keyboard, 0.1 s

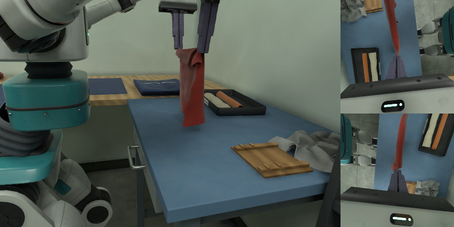R 87 15 612, -5 98 20, 97 0 25, 2. L 29 17 831, 5 98 -20, -97 0 -25, 3. Base. Camera 1087, 1 31 95, 100 -3 0

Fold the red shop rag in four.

R> a9 s2 z3 L> a8 r1 s2 z3
